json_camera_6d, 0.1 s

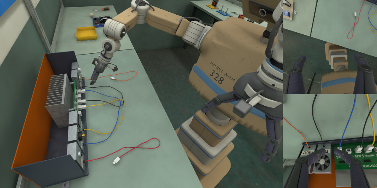R -266 -75 824, -55 63 54, 11 70 -71, 22, tips 0 -20 145, 0 19 146. L 206 81 342, -3 70 71, -59 -59 55, 126, tips 0 75 146, 0 -74 147. Base. Camera 646, 4 -70 -71
{"right": {"position": [-0.266, -0.075, 0.824], "rotation": [0.826, 0.332, 0.456, 0.108, 0.700, -0.706], "gripper": 0.022, "thumb": [0.000, -0.020, 0.145], "index": [0.000, 0.019, 0.146]}, "left": {"position": [0.206, 0.081, 0.342], "rotation": [-0.810, 0.399, -0.430, -0.586, -0.593, 0.552], "gripper": 0.126, "thumb": [0.000, 0.075, 0.146], "index": [0.000, -0.074, 0.147]}, "base": [0.000, 0.000, 0.000]}

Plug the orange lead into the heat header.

{"right": {"position": [-0.228, -0.100, 0.856], "rotation": [0.831, 0.427, 0.356, -0.058, 0.703, -0.708], "gripper": 0.025, "thumb": [0.000, -0.022, 0.146], "index": [0.000, 0.020, 0.147]}, "left": {"position": [0.206, 0.081, 0.342], "rotation": [-0.810, 0.398, -0.431, -0.586, -0.593, 0.552], "gripper": 0.126, "thumb": [0.000, 0.075, 0.146], "index": [0.000, -0.074, 0.147]}, "base": [0.000, 0.000, 0.000]}
